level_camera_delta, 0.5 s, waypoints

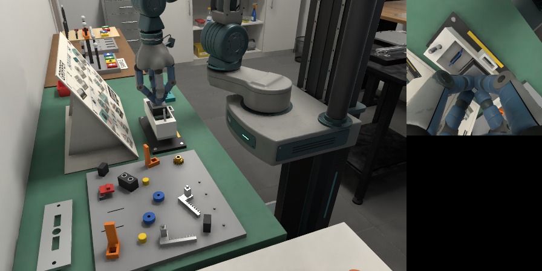R -137 386 841, 1 100 0, 34 0 -94, 1, tips 0 -9 156, 10 0 158, 0 11 157, -10 0 157. Base. Camera 1359, 0 53 85, 100 1 0

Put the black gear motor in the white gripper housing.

R500506500500500500499t500523484i463500469m500464471r534500473 B500500500
